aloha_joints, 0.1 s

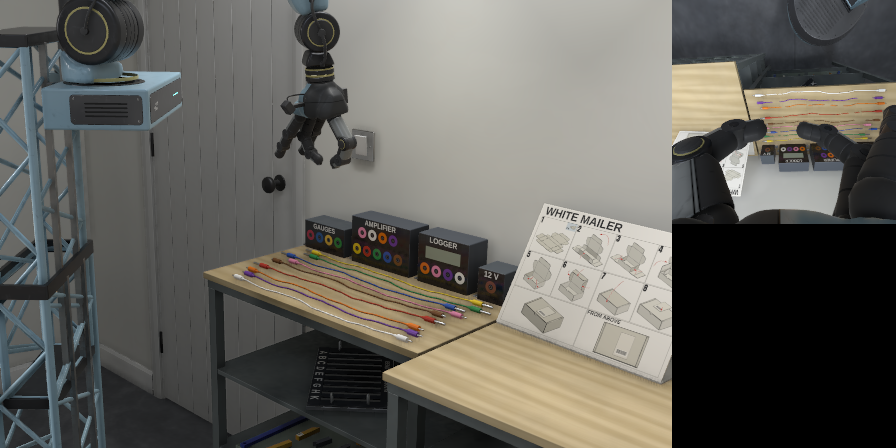R joints 10 27 13 137 -12 13 -116, 511 27 392, 7 6 -100, -64 77 0, 36, tips 0 -33 157, 30 125 157, 0 26 160, -30 119 162. Torso joints 907. Base. Camera 548 -1797 757, -1 97 -26, 100 1 1
[0.173, 0.463, 0.224, 2.398, -0.214, 0.219, -2.032, 0.24, 0.000, -0.033, 0.157, 0.030, 0.125, 0.157, 0.000, 0.026, 0.160, -0.030, 0.119, 0.162, 0.907, 0.000, 0.000, 0.000]

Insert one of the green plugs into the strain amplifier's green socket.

[0.075, 0.456, 0.258, 2.397, -0.217, 0.217, -1.980, 0.22, 0.000, -0.035, 0.161, 0.030, 0.125, 0.157, 0.000, 0.024, 0.160, -0.030, 0.124, 0.157, 0.907, 0.000, 0.000, 0.000]
